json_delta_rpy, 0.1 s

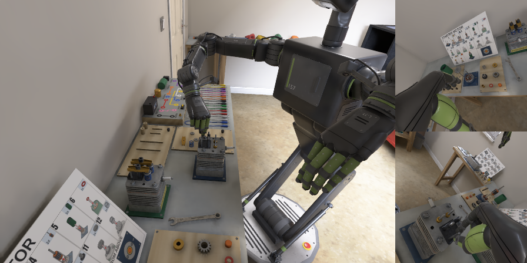R 448 -108 161, 3 9 -100, 4 100 9, 0, tips 16 38 124, 17 54 125, 7 45 62, -10 42 56, -22 42 51. L 405 344 339, 0 0 -100, -100 0 0, 96, tips 15 12 123, 21 -106 124, 4 -106 125, -13 -107 122, -28 -104 102. Base. Camera 780 530 652, -36 -74 -56, -90 43 2

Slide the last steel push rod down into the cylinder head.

{"right": {"position": {"x": 0.2, "y": -0.2, "z": -2.8}}}
